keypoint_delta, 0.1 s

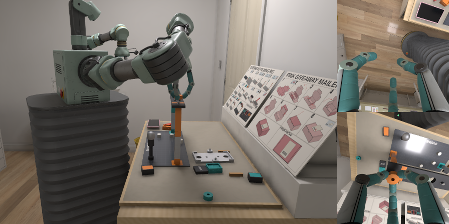R 40 161 864, 0 100 0, 26 0 97, 23, tips 0 -19 146, 17 10 146, -17 10 146. L -289 133 1531, 1 100 0, 69 -1 -72, 61, tips 0 19 149, 43 -24 146, -42 -23 147. Base. Camera 455, 0 25 97, 100 -1 0

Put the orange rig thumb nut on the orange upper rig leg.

R500511501503500514496500485t500511495i488492494m513493493 L500500500497500503503500497t500500500i500500500m500500500 B500500500
